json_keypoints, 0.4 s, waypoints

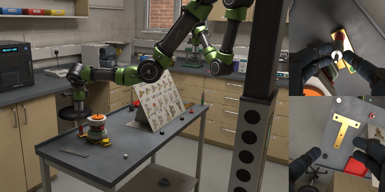R 387 -458 333, 0 0 -100, -42 91 0, 48, tips 0 -33 145, 12 32 147, -12 32 146. L 628 369 113, -5 6 -100, 64 -76 -7, 15, tips 0 18 145, 12 -15 145, -12 -15 146. Base. Camera -280 1204 590, 52 -81 -29, -84 -54 2
{"right": {"points": [387.0, -457.5, 453.1, 401.4, -489.0, 333.2, 373.0, -426.8, 333.0], "thumb": [0.0, -33.3, 145.2], "index": [11.5, 32.1, 146.6], "middle": [-11.5, 32.3, 146.5]}, "left": {"points": [633.9, 362.0, 233.1, 639.4, 355.4, 112.1, 616.8, 382.3, 114.7], "thumb": [0.0, 17.5, 145.4], "index": [11.5, -14.6, 145.4], "middle": [-11.5, -15.1, 145.6]}, "base": [0.0, 0.0, 0.000]}

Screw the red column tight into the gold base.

{"right": {"points": [387.2, -457.1, 453.2, 401.6, -488.9, 333.4, 373.0, -426.3, 333.1], "thumb": [0.0, -33.6, 145.2], "index": [11.5, 32.3, 146.7], "middle": [-11.5, 32.0, 146.7]}, "left": {"points": [634.5, 363.1, 232.3, 640.1, 358.3, 111.4, 616.0, 379.5, 113.8], "thumb": [0.0, 14.2, 143.2], "index": [11.5, -14.6, 145.3], "middle": [-11.5, -14.9, 145.6]}}
